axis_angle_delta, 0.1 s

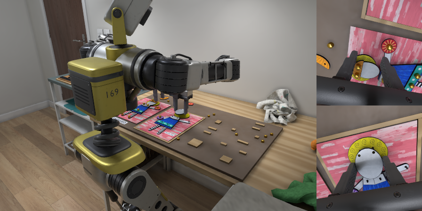R 402 48 52, 0 0 -100, 9 -100 0, 51. L 420 222 70, 0 0 -100, -100 -8 0, 46. Base. Camera -427 -668 555, 63 67 -40, 72 -70 -3

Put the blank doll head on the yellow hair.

right position: 0.0 0.0 -0.5; gripper: 4.6
left position: 0.0 0.0 0.0
base: 0.0 0.0 0.0
